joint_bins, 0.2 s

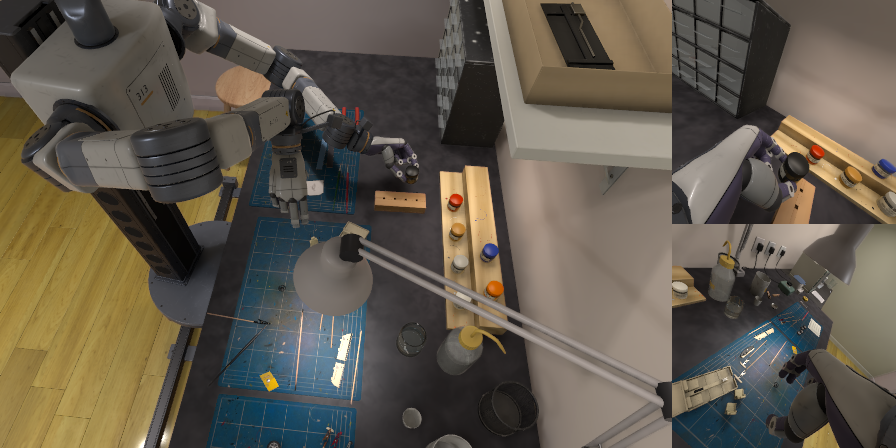R joints 117 15 -119 112 96 -96 161, 458 -106 202, 0 0 -100, 30 -95 0, 53, tips 15 13 124, 24 81 125, 6 81 125, -10 40 66, -22 39 60. L joints 37 33 -55 95 -9 -59 136, 685 148 86, 67 -50 -55, -60 -80 0, 14, tips 13 -27 124, 16 -66 125, 7 -45 63, -10 -43 56, -22 -42 51. Torso joints 660. Base. Camera 657 -608 958, -12 53 -84, 97 23 0

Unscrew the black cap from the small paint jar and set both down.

124 121 129 121 128 128 129 142 128 128 128 128 128 128 128 128 128 128 128 128 128 128 128 117 143 123 156 129 135 127 1 128 128 128 128 128 128 128 128 128 128 128 128 128 128 128 129 128 128 128
